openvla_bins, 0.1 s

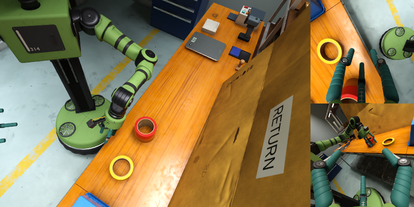R -513 75 620, 96 -9 27, 22 82 -52, 102. L -209 137 771, -40 69 60, -82 -56 9, 47. Camera 838, 11 -53 -84

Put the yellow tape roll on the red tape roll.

128 128 128 128 128 128 255 125 136 124 127 137 126 117
